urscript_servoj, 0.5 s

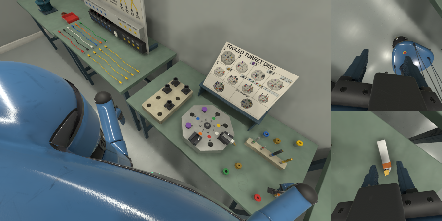R joints 36 3 83 -7 -71 26, 405 -488 858, 13 -24 -96, -87 -49 0, 41. L joints 49 1 104 0 -105 -35, 314 488 956, 0 0 -100, 25 -97 0, 74. Torso joints 831. Base. Head 28 58. Camera 90 33 1742, 46 25 -85, 48 -88 0
servoj([0.6360, 0.0502, 1.4426, -0.1251, -1.2436, 0.4528]) # right
rq_move(145) # right
servoj([0.8600, 0.0114, 1.8229, -0.0005, -1.8286, -0.6060]) # left
rq_move(53) # left
set_torso([0.831])
set_base([0.000, 0.000, 0.0000])
set_head([0.4972, 1.0162])

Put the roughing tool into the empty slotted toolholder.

servoj([0.6859, 0.1940, 1.2058, -0.0119, -1.3625, 0.3436]) # right
set_base([0.000, 0.000, -0.0001])
